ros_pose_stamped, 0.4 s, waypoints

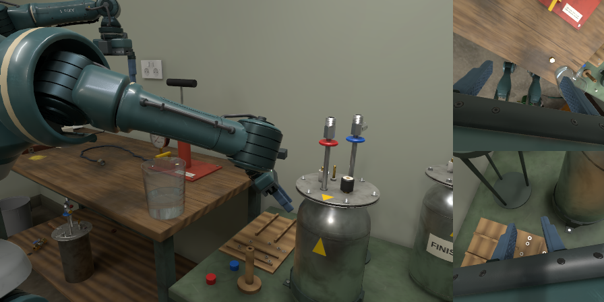R 470 -528 841, 12 -64 -76, -98 -20 2, 40. L 484 27 1175, 0 0 -100, 0 -100 0, 110. Base. Camera -317 -609 1231, 91 31 -29, 32 -95 0
right_pose: {position: {x: 0.4698, y: -0.5277, z: 0.8410}, orientation: {x: 0.730, y: -0.588, z: 0.263, w: 0.228}}
right_gripper: {position: 0.0401}
left_pose: {position: {x: 0.4836, y: 0.0268, z: 1.1751}, orientation: {x: -1.000, y: 0.000, z: -0.001, w: 0.000}}
left_gripper: {position: 0.1100}
base: {forward: 0.0000, left: 0.0000, turn_left: 0.000}

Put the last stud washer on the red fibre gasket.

right_pose: {position: {x: 0.4877, y: -0.5289, z: 0.7047}, orientation: {x: 0.702, y: -0.649, z: 0.209, w: 0.206}}
left_pose: {position: {x: 0.4838, y: 0.0268, z: 1.1750}, orientation: {x: -1.000, y: 0.000, z: 0.000, w: 0.000}}
